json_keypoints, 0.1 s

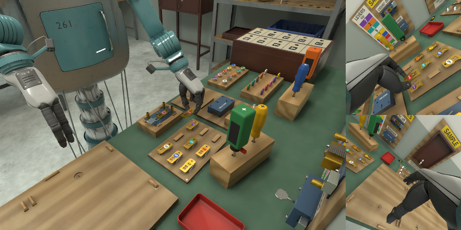R 424 -209 1005, 0 0 -100, 100 0 0, 96, tips 15 -12 123, 21 106 124, 4 106 125. L 485 170 889, 5 -3 -100, -99 -15 -5, 7, tips 15 -31 124, 15 -62 125, 7 -44 63. Base. Camera 884 -252 1317, -60 51 -61, 67 75 -3
{"right": {"points": [424.0, -209.2, 1124.8, 365.6, -209.0, 1004.9, 481.6, -209.0, 1004.6], "thumb": [15.0, -12.0, 123.1], "index": [21.2, 105.6, 124.3], "middle": [4.0, 106.3, 125.3]}, "left": {"points": [478.7, 174.1, 1009.1, 471.8, 168.5, 888.7, 498.3, 172.5, 890.0], "thumb": [15.2, -31.1, 123.8], "index": [15.4, -61.8, 125.1], "middle": [6.8, -44.1, 63.3]}, "base": [0.0, 0.0, 0.000]}

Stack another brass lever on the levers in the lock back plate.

{"right": {"points": [423.8, -209.3, 1124.8, 365.6, -209.2, 1004.9, 481.6, -209.3, 1004.6]}, "left": {"points": [430.8, 162.1, 1009.1, 427.3, 155.5, 888.9, 447.0, 158.8, 889.8], "thumb": [16.4, -45.8, 119.1], "index": [17.5, -47.0, 120.2], "middle": [6.7, -44.1, 63.2]}, "base": [0.1, 0.1, 0.000]}
